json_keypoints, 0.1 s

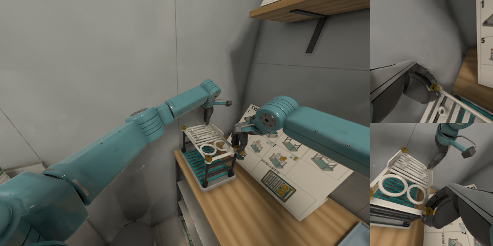R 620 87 186, -1 1 -100, 84 54 0, 21, tips 15 27 124, 24 62 126, 7 65 125. L 747 279 186, 0 0 -100, -88 -48 0, 17, tips 16 -31 124, 23 -63 125, 6 -63 126. Base. Head 34 29. Camera 186 50 508, 73 48 -49, 55 -83 0
{"right": {"points": [620.6, 86.6, 305.5, 602.3, 76.3, 185.6, 637.0, 98.6, 185.5], "thumb": [15.2, 27.0, 124.3], "index": [23.8, 61.9, 125.9], "middle": [6.8, 64.6, 125.3]}, "left": {"points": [746.9, 278.7, 306.3, 730.8, 270.1, 186.3, 763.3, 288.1, 186.4], "thumb": [15.9, -30.8, 124.4], "index": [23.4, -62.9, 125.4], "middle": [6.0, -63.0, 125.5]}, "base": [0.0, 0.0, 0.000], "head": [0.588, 0.511]}

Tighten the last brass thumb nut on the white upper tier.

{"right": {"points": [620.9, 86.0, 305.6, 609.4, 85.0, 185.6, 631.5, 89.1, 185.6], "thumb": [16.6, 43.2, 120.2], "index": [22.3, 53.9, 123.4], "middle": [5.7, 56.4, 122.8]}, "left": {"points": [747.0, 278.8, 306.4, 736.4, 278.0, 186.3, 758.3, 280.6, 186.4], "thumb": [16.9, -49.8, 118.4], "index": [22.5, -53.4, 122.9], "middle": [6.0, -53.4, 122.0]}, "base": [0.1, 0.1, -0.001]}
